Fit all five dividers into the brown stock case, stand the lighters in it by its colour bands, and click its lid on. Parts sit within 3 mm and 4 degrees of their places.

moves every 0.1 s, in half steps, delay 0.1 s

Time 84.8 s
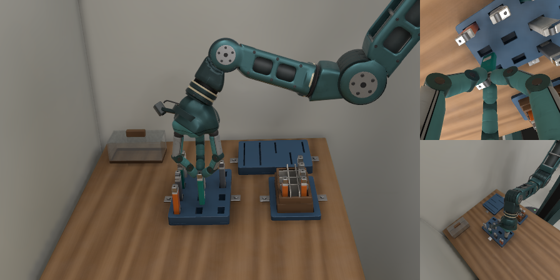C526 R489643508500600500589500546007t500487652i508505650m488507651e569600511

R593462526497500499500
R594464523m518488488
R594468523496500497500m518488488
R592474524496500497500m518488488
R592486524i488493493m518488488
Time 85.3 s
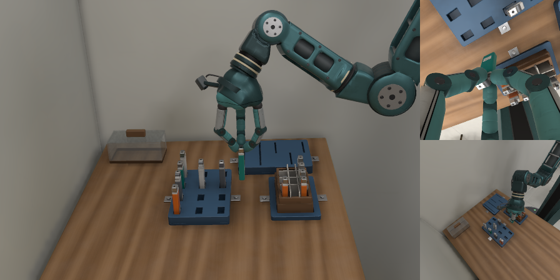C526 R509634513499600498589502546007t500487652i508505650m488507651e585608513

R589494523497500499500m518487488
R570500519m518487488
R545502514m518487488
R521502506499500498500m518487488
Rm518487488
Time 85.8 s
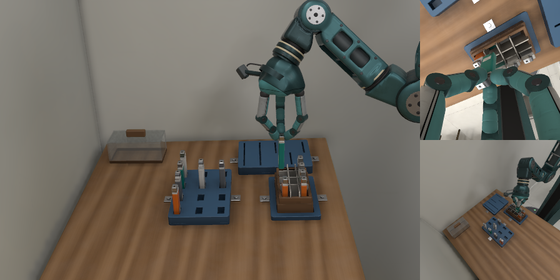C526 R532631519499600496589503546007t500487652i508505650m488507651e599612513

Rm518486488
Rm517486488
R501504502m517486488
R502524504496500500500t499516491m517486487
R501546506491500500500t499516491i489493493m517486487
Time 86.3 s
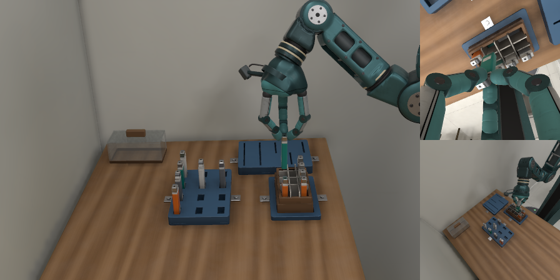C526 R532632519499600495589503546007t500487652i508505650m488507651e600612513

R500562504492500502500t499516491m517486487
R500570500t499516491m517485487
R500570500t499516491m517485487
R500562500t499516491m517485487
R502538499t499516491m517485487
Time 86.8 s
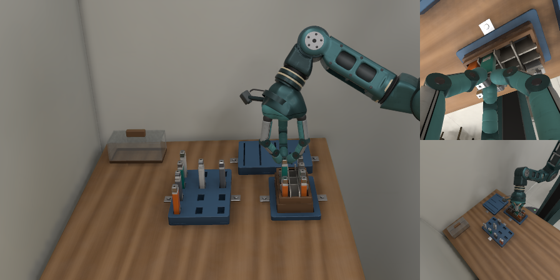C526 R532647520499600490589505546007t500487652i508505650m488507651e606613511

R500514500t499516491m517485487
Rt499516491m517485487
Rt499516491i489494494m517485487
Rt499512493i492495495m513489491
R500502500t500504498i497498498m505496497
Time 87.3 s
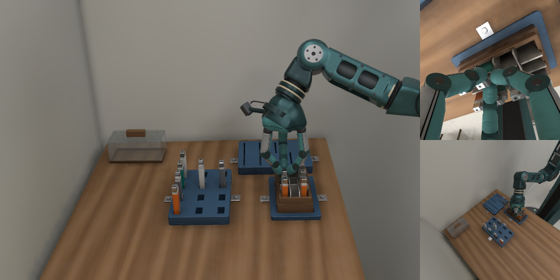C526 R532652520499600491589505546007t500487652i508505650m488507651e608613510

R500506500t500499500i501500500m499500500
Rt500499500
Rt500498500i502501500m499501500
Rt500498500i502501500m498501500
Rt500498500i503501500
R500490500
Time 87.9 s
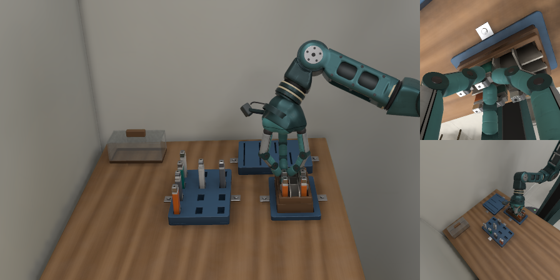C526 R532653520499600491589505545012t500484652i510506650m486508652e608613510

R500478500t500499500i503502501
R500470500t500499500i503502501m499501500
R498472501t500498500i503502501
R485476505502500499500i503502501
R469484509i502501501
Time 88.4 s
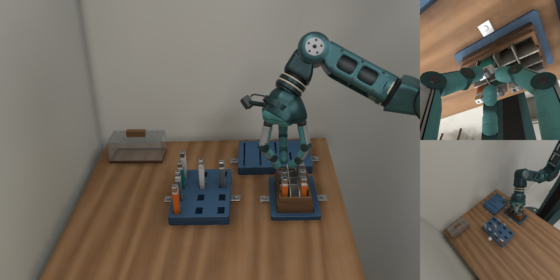C526 R532648520499600491589505545018t500482652i514508651m484509652e607613511

R443490515504500498500
R422494523504500500500m499500501
R410496526504500500500
R410498526504500500500
R409498524504500500500
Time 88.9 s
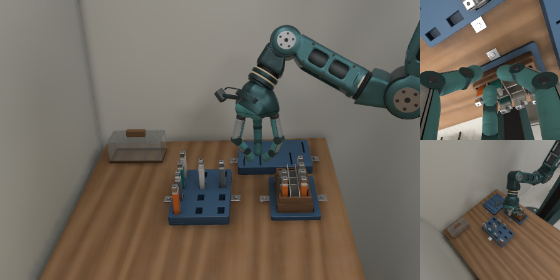C526 R516645525500600494589503546021t500481652i516509652m483510653e591610516

R410500526507500501500
R412502525507500501500
R416504524505500502500
R434508519
R457514512503500501500
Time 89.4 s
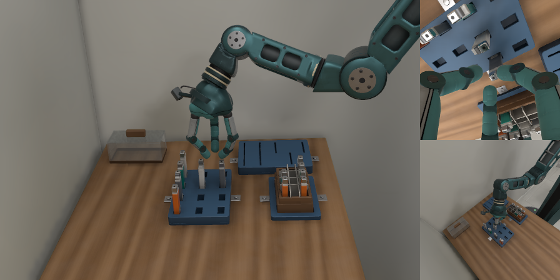C526 R493646531500600499589500546022t500481652i516509652m483510653e570600521

R480522505
R495526503
R500518500
R502508499
hold
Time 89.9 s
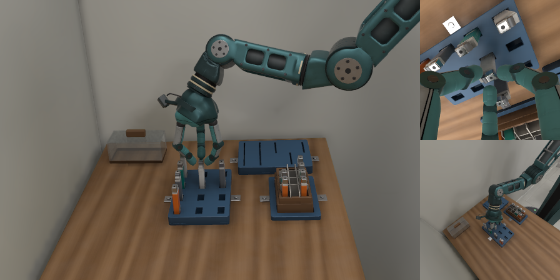C526 R487650533500600500589500546022t500481652i516509652m483510653e565596522

hold
R500506500t500502500i498499500m503498499
R502512499t500504500i497498500m505497499
Rm505497500
Rt500504500i496498500m504498500
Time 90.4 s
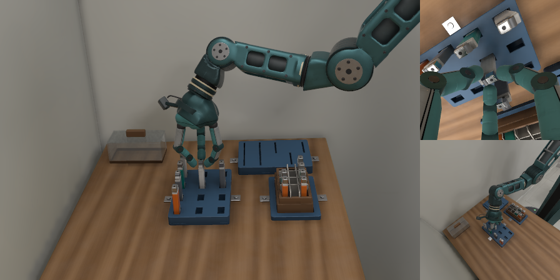C526 R487652533500600500589500546018t500483652i515509652m485508652e566597522

Rt500499500i496498500m499500500
Rt500503499i496498498m505497498
Rt500509496i489494494m512493493
R500496500t500512494i488493492m515491491
R500478500
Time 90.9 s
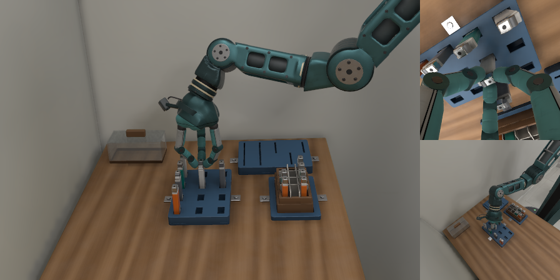C526 R487652533500600500589500546011t500485652i511506652m488507652e566597522

R500454500
R500434500
R503426501m514492492
R517428498
R539436494
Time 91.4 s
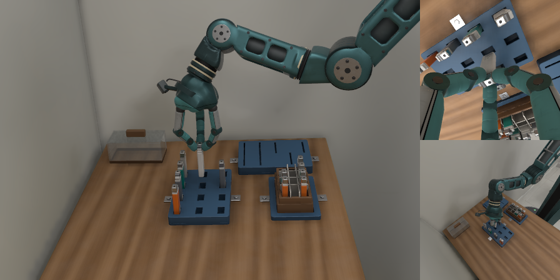C526 R487642533500600500589500546009t500486652i510506651m489506652e565596522

R573454491497500499500t500512494i487493492m516491490
R601474488496500500500t500514493i485491491m518490489
R614490487i485491490m519489487
R615500486496500497500m519489488
R615506484495500498500
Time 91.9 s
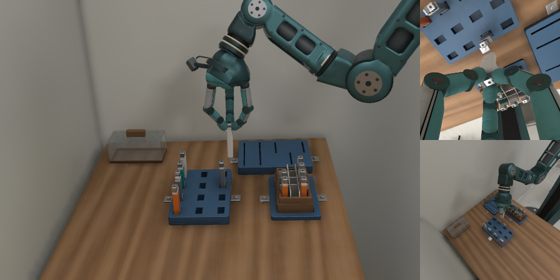C526 R507629530499600498589502546009t500486651i510506651m489506652e578604520

R610510484
R586510489
R557510494498500496500
R527508496
R508504498
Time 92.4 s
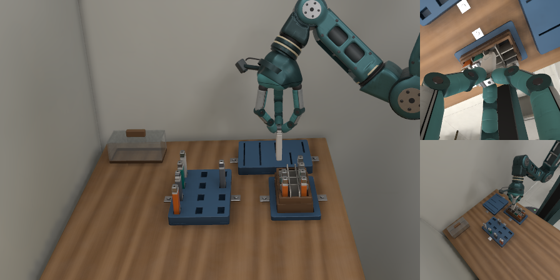C526 R532631527499600496589503546009t500486652i510506650m489506652e597611515

hold
hold
R501524502496500500500
R504548503494500501500t500514492i486492491m518489488
R504564503
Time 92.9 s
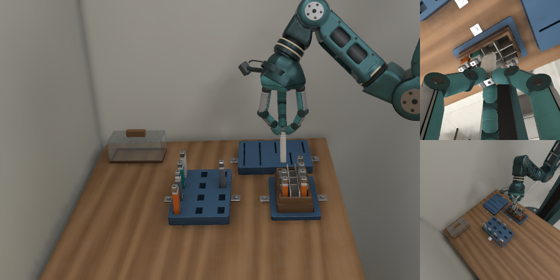C526 R533632527500600495589502546009t500486652i510506650m489506652e599611515

R500568500
R500570500
R500562500
R500538500
R500514500
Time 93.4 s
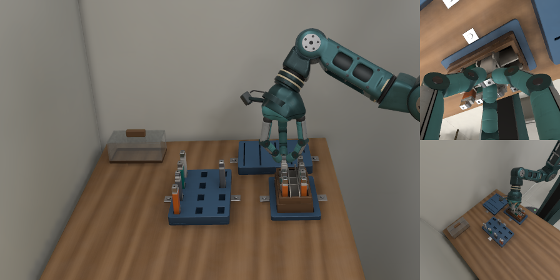C526 R533650527500600493589503546009t500486651i510506650m489506652e606613512

hold
hold
R500502500t500511495i490494494m514491491
R500506500t500504498i496498498m505497497
Rt500499500i501500500m499500500
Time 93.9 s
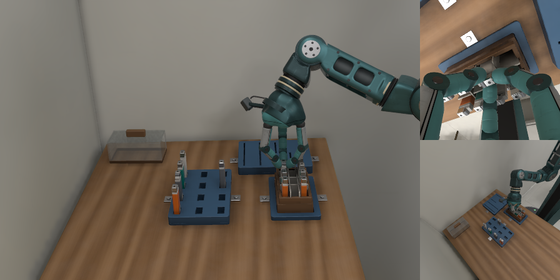C526 R533653527500600493589503546009t500486651i510506651m489506652e606613511

Rt500499500
Rt500498500i502501500m499501500
Rt500498500i502501500m498501500
R500490500i502501500
R500478500t500498500
R500472500t500499500i503502501m497502500
R498472501t500499500i503502501
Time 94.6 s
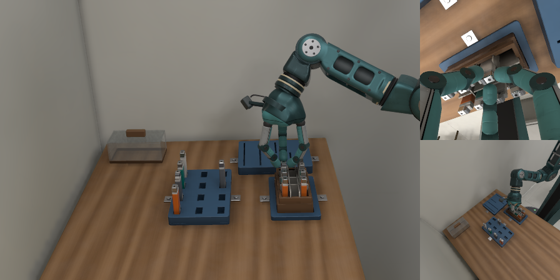C526 R533651527500600493589504546016t500482652i513508651m486508652e606613512

R486478503t500499500i503502501
R469484504503500501500
R445490507t500499501i502501501
R425494510504500500500
R415498513504500500500m499500500
